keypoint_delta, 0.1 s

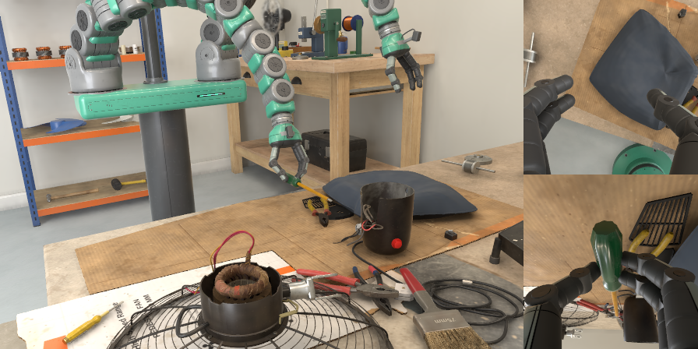R 63 373 1206, 10 88 -46, 94 7 33, 17, tips 0 -18 145, 12 16 146, -12 15 145. L 405 152 1313, 26 93 -27, -73 0 -69, 79, tips 0 49 145, 12 -48 147, -12 -48 147. Camera 464, -1 29 96, 100 5 0

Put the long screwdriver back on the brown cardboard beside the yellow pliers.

R503521500513504513486500500t500525488i500476488m500486494 L500500500497500496503500502t500500500i500500500m500500500
